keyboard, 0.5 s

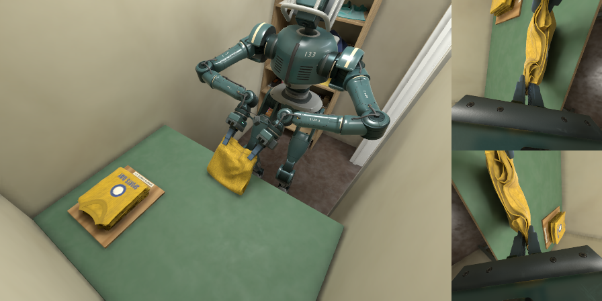R 24 702 699, -45 65 -62, -37 -76 -53, 7. L 127 708 623, -61 64 -47, 38 76 53, 7. Base. Camera 1633, 2 73 68, 100 -3 0

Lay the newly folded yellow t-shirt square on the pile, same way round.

R> a23 r33 s16 i8 q2 l6 x3 L> a20 r31 s12 i8 q1 l6 x3
